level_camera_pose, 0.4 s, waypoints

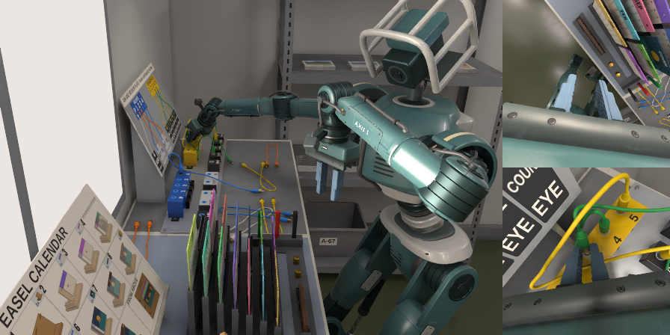R -230 724 1889, -48 76 43, 66 0 75, 14. L 175 486 961, 0 100 -1, -61 0 79, 32. Base. Camera 807, 1 41 91, 100 -2 0
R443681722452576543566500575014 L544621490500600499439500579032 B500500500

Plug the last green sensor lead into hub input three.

R443685722453577542566500575007 L544621490500600499439501579032
